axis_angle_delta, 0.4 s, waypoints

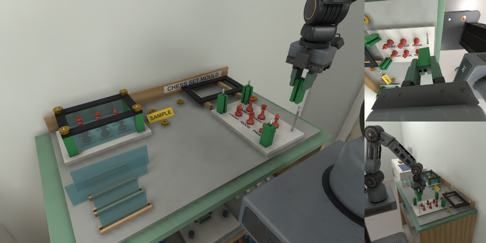R 343 -166 201, 1 1 -100, -99 -13 -1, 25. Base. Camera 11 418 495, 70 -41 -58, -52 -85 -1

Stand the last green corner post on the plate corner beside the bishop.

position: -0.8 -2.1 0.0; rotation: -0.07 0.00 -1.00 7.0; gripper: 0.0
base: 0.0 0.0 0.0
